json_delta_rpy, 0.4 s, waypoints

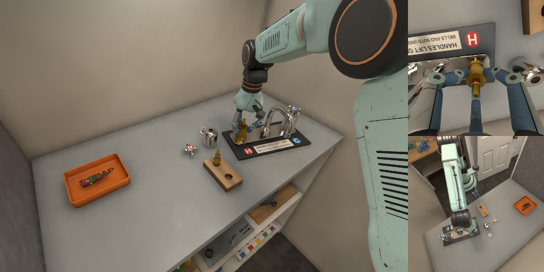R 479 -221 65, 1 -1 -100, 81 58 0, 30, tips 0 -23 146, 20 12 146, -19 11 146. Base. Camera 122 237 490, 60 -48 -64, -59 -80 5

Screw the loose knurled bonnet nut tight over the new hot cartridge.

{"arm": {"position": {"x": -0.4, "y": 1.5, "z": 1.1}, "rotation": {"roll": 0.4, "pitch": 0.1, "yaw": -50.3}, "grip": 0.10, "thumb": {"thumb_x": 0.0, "thumb_y": 26.3, "thumb_z": -13.8}, "index": {"index_x": -30.8, "index_y": -19.3, "index_z": -21.9}, "middle": {"middle_x": 31.9, "middle_y": -17.3, "middle_z": -22.0}}}
